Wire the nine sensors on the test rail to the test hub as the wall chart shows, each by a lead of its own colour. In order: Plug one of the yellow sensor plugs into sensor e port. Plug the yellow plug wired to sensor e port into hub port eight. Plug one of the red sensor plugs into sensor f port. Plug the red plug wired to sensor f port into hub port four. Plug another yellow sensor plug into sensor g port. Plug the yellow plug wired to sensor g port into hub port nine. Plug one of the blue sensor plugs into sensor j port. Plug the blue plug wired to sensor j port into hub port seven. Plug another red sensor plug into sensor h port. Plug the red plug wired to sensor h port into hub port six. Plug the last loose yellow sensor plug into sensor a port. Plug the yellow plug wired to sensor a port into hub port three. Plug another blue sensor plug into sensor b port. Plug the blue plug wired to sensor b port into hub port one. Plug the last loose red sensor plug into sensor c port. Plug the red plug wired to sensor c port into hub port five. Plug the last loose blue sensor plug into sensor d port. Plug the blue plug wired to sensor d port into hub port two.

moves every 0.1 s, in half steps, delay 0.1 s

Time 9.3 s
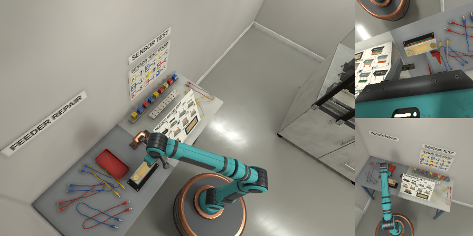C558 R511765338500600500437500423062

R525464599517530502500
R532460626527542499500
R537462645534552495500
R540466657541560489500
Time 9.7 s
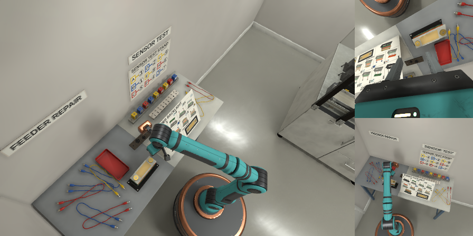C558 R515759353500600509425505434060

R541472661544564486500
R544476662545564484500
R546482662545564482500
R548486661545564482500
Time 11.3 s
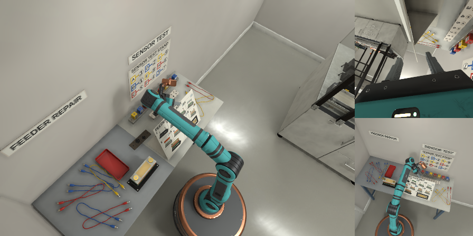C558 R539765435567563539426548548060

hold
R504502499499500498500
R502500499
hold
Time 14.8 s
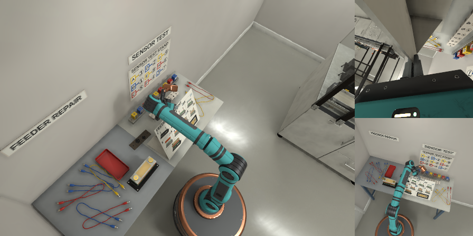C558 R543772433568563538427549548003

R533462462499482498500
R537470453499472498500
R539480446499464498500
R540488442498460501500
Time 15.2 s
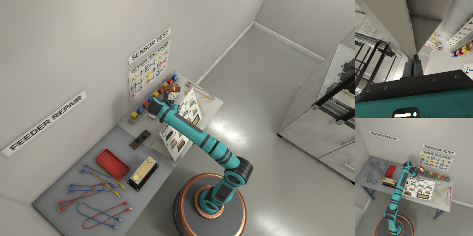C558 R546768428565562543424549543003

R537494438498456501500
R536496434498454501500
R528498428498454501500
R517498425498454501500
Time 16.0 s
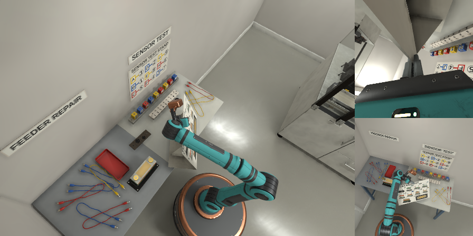C558 R552766407536562569413549501003

R439494444498454501500
R436496449498454501500
R437502451500458500500
R438508455500462500500
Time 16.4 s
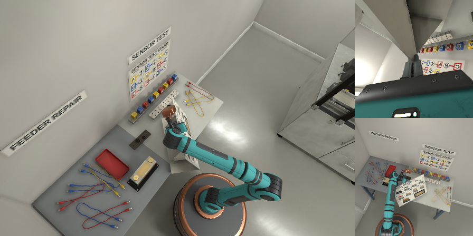C558 R543766399519563576415549480003

R444520461500472500500
R452530469500480500500
R468534480
R482530488
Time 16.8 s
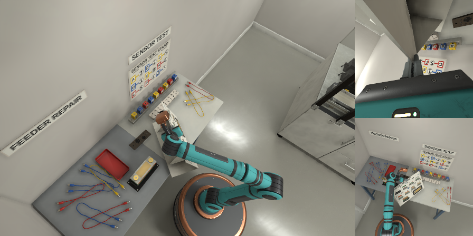C558 R534769393507562578419549468003

R494522493
R499516498499500498500
hold
hold
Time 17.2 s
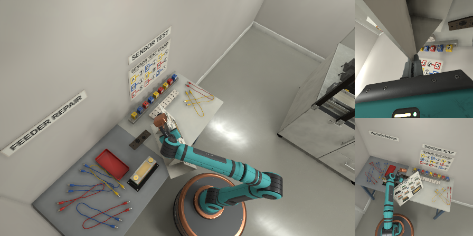C558 R532773392506562578420549467003

hold
hold
R502500499498500501537
hold
hold
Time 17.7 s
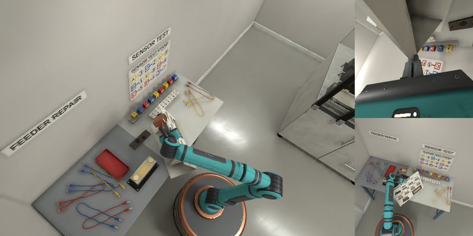C558 R532774393506562578420550467003

hold
R501494498
R495480495501498504500
R486460493502498508500
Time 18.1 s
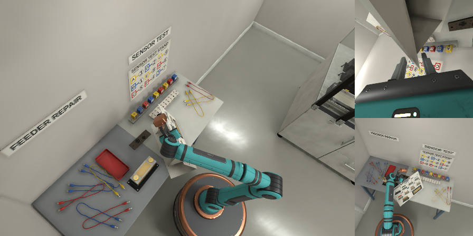C558 R532774393506563578420549467040

R481438497503498512500
R483424505502502514500
R501428527500508516500
R522444552496518518504
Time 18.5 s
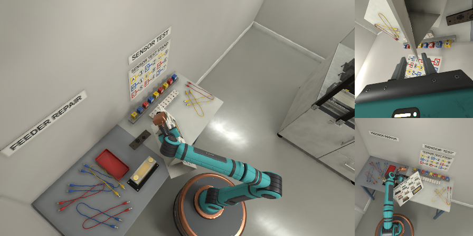C558 R530767392503562578418546466040

R547472581489530522500
R562496601480540524500
R573520611470548529500
R576532612465552532500
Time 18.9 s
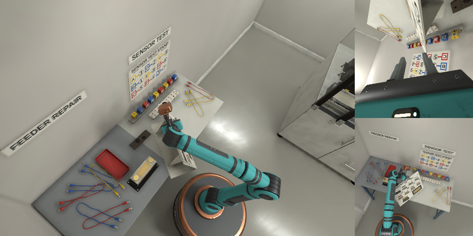C558 R534761402505566575410536475044

R575544610462554535500
R574548606460556538500
R572554605461556540500
R569556604463558539500
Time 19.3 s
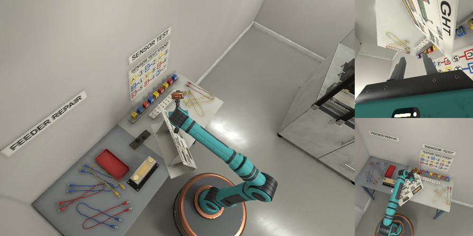C558 R545767419511581558401516496044

R569558604463558539500
R565560603463558539500
R565560603463556539500
R562562601465556538500
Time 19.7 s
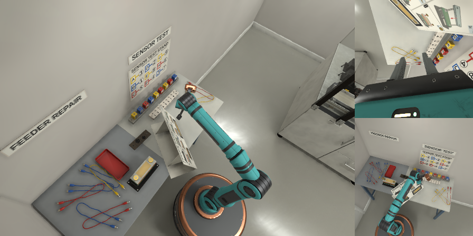C558 R554775432508591540402499521044

R562564601465556538500
R560566600463556541500
R560566600463554541500
R558568600463554541500
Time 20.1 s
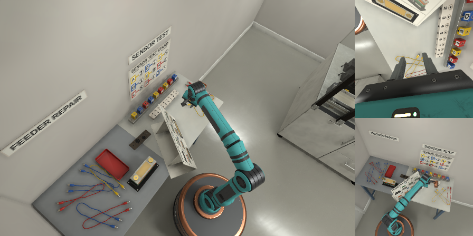C558 R564786450495598519416486553044

R558570600463554541500
R556574599461554541500
R554578599461552541500
R551586598461550541500
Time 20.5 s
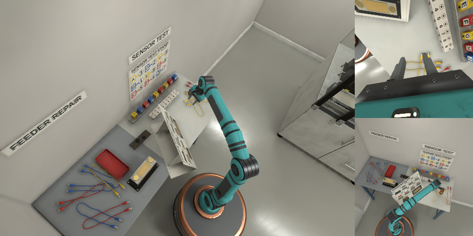C558 R573797465477597503439483577044

R548596595464544535500
R544604586466538528500
R534602565471526516500
R521594546477516508500
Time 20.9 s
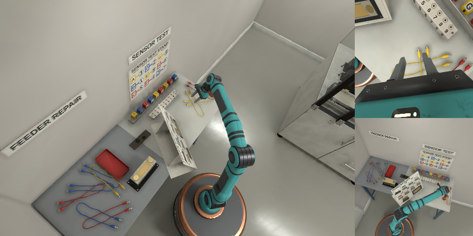C558 R580811480458590493462490592044

R509574525484506502500
R503552510490502501500
R500530500
R499514498
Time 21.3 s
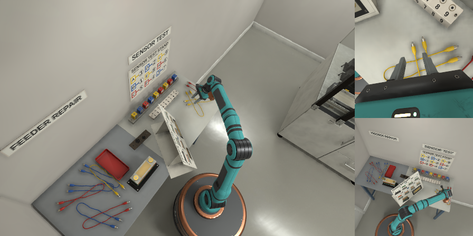C558 R583824486454587486469499595044

hold
hold
hold
hold
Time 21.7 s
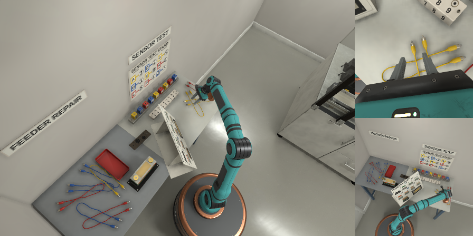C558 R583826486453587485469500595044

hold
hold
R499498496
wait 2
R485510492500500500483
R474522486500498500500
R462532483
R462534483
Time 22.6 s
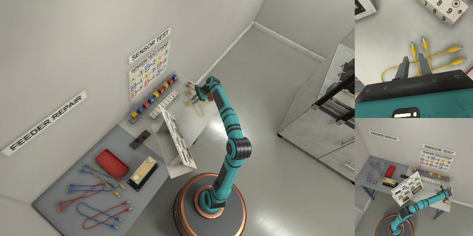C558 R581827485454587485469500595027

R467532486
R476530488
R485522492
R493516496
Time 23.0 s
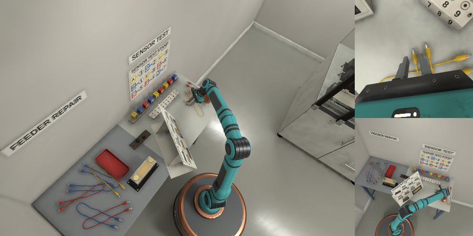C558 R576832484454587484468500595027

R497510497
R499506498500500500473
hold
hold
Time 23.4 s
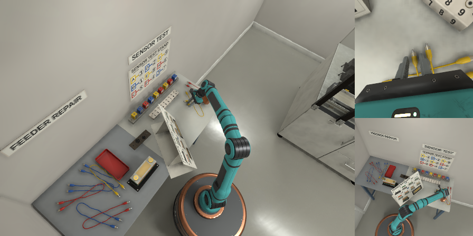C558 R575835483454587484468500595027

hold
R499496498
R501480498504500501500
R501456496509498502500
R500420494518494505500
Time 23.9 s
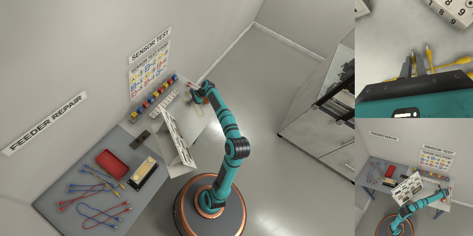C558 R575835483454587484468500595013

R500386492529486509500
R500360492543476515500
R501342489555464520500
R501330489568452523500
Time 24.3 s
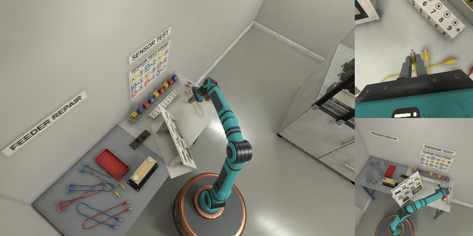C558 R575822483451587492463487592013

R502324491577442523500
R500324494584438521500
R499326496590436517500
R501328502593438514500
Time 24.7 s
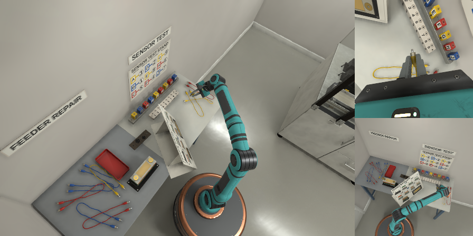C558 R575796482441581508444452567013

R502330506594440510500
R503332510595442506500
R503334512598444503500
R506336513599448500500
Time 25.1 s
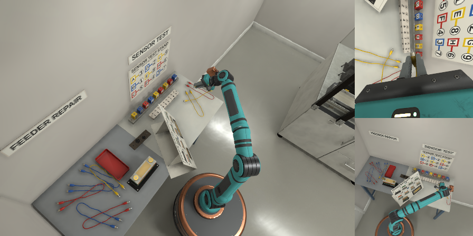C558 R575771483432569524433428517013

R508336514601452498500
R510342514602456493500
R510348516601458489500
R512362515600462487500
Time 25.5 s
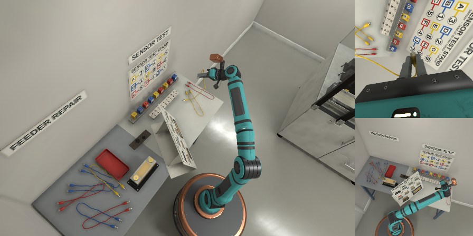C558 R576747485425554537434435462013

R514372513597464484500
R518386505597468482500
R520396497596470480500
R523412484593474475500
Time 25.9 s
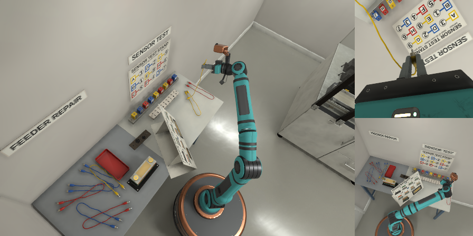C558 R578729487421541545441465427013

R527428470590476472500
R529446455579480470500
R532460442568484469500
R531474430551490474500
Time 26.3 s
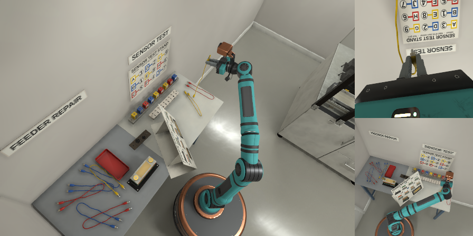C558 R582716485418528551452517414013

R531484421534496480500
R531494415520500488500
R530500411509502494500
R527514410501504498500
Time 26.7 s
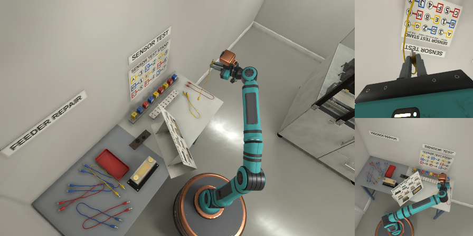C558 R586713474419525554459541419013

R525528408498504499500
R522548411493504498500
R515570417489502499500
R495590435483498498500
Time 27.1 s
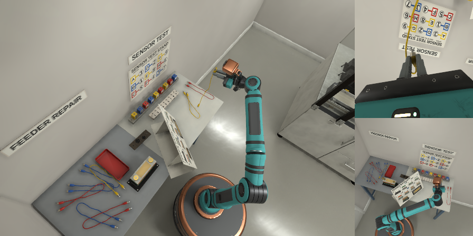C558 R590715462421526555458542420013

R472606456481494499500
R436608486479486499500
R407604515479480499500
R377592542481476499500
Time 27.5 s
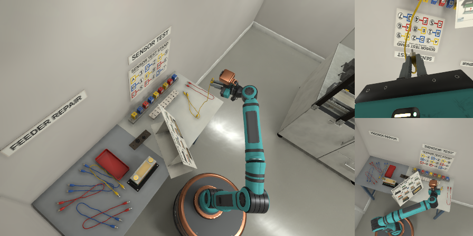C558 R587731453420531551459535416013

R357584561483472498500
R346574573485472498500
R339570579485472500500
R336568582487474499500
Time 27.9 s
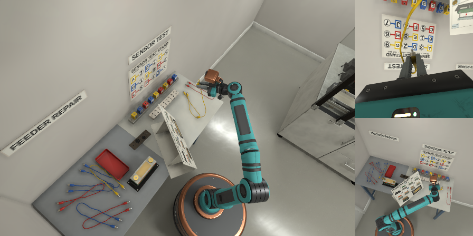C558 R568744461415536538471527408013

R336572582487474499500
R339576581489476499500
R343584578489478499500
R350592574489482497500
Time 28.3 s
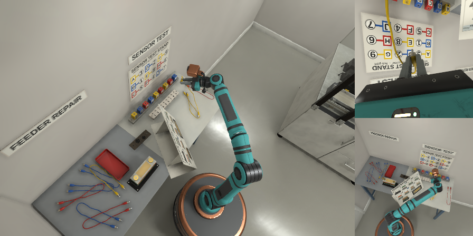C558 R543756474411539523484521404013

R359598569487484497500
R375604560487486497500
R394608551487488497500
R415612539486490495500
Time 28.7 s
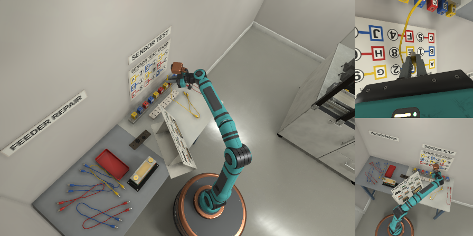C558 R522770485410542512493515401013

R433614528486492493500
R451614519484494494500
R468610511484496494500
R481594505486498493500
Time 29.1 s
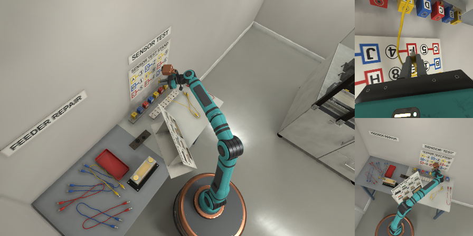C558 R510788491411545505498507400013

R492576500488500495500
R497552497493500496500
R499530496
hold
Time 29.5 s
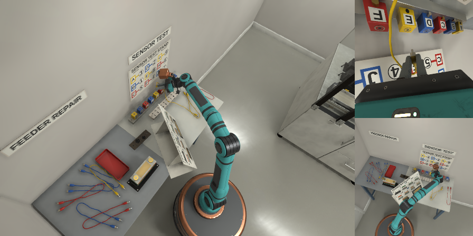C558 R508801492412548501499500400013

hold
hold
hold
hold
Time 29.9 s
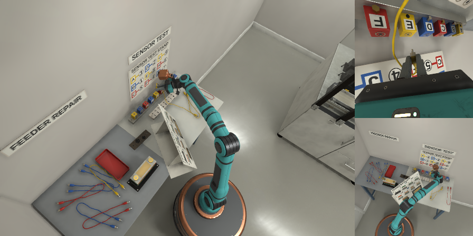C558 R507803492412548501499500400013

hold
R500510500
R499522502
R499534502
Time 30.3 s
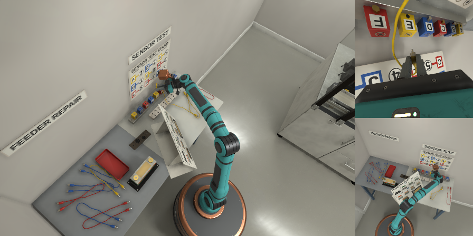C558 R507803492412548501499500400013

R500536500
R499532498
R501528498
R501522498
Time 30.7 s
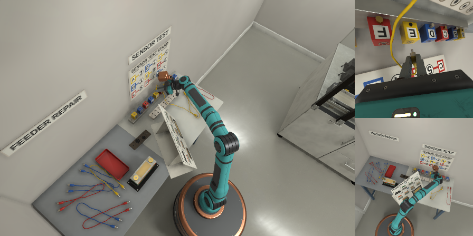C558 R507809492412548501499500400013

R501520498
R499516498
R499514498
R499514498
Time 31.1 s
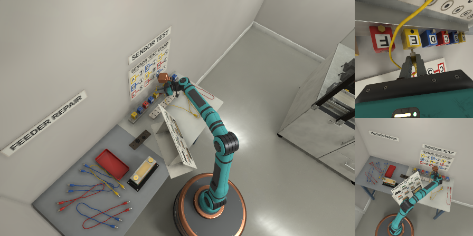C558 R507812492412548501499500400013

R499518498
R499518498
R499520498
hold
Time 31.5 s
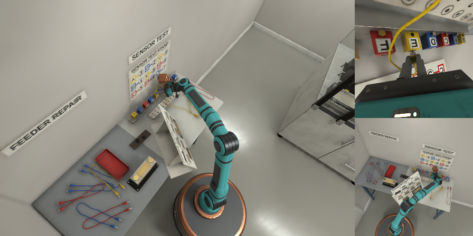C558 R508814492412547500499500400013

hold
hold
R498506499499500496514
R500500500499500496508
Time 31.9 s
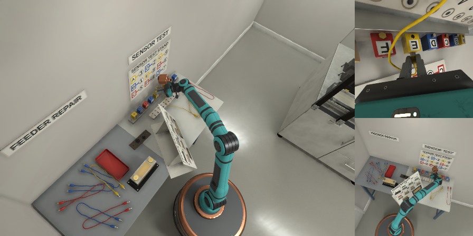C558 R508815492412547501499500400013

R506492498
R517476495502500499500
R530468496502502501500
R543458497504504501500
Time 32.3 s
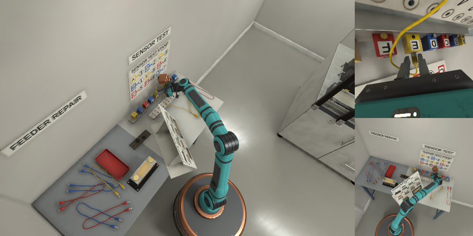C558 R508815492412548500499499400021

R555438498506506500500
R564418493508506498500
R580408481504502484500
R593410469498500469523
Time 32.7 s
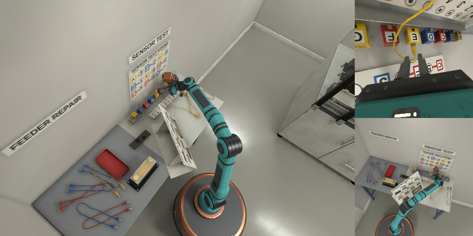C558 R516806492412548504497502400021

R610434456488500449500
R620458447483502436500
R626486443476508428500
R628504443475514424500
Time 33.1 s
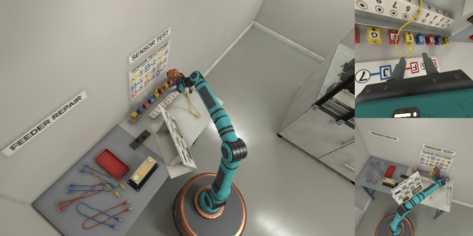C558 R532796486426567501497498400044

R622518446473520424500
R618524447475524424500
R613530451478528425500
R609534452480530425500
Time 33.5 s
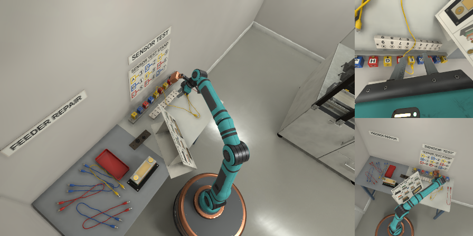C558 R550799478456590496484488402044

R604536455480530425500
R598538457482532426500
R593542460484532426500
R587548462486532425500
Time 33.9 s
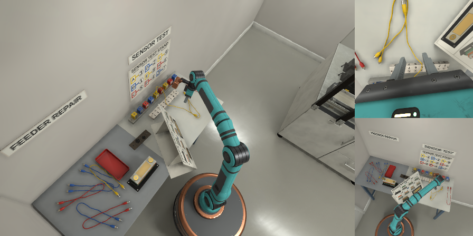C558 R566805471491599490464487408044

R581558464487528427500
R574566466487526429500
R564576468486520442500
R550580472486514454500
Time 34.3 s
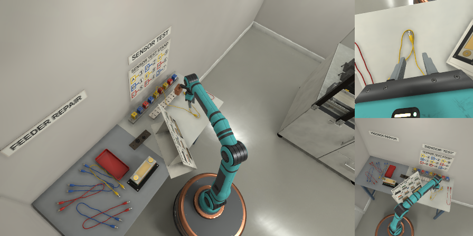C558 R577812467521596483449496414044

R535570476486508471500
R522554482489504482500
R511534489
R506518492
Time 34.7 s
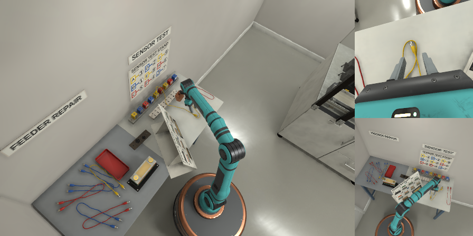C558 R584824463539588474443500418044

R503508495498500499500
hold
hold
hold
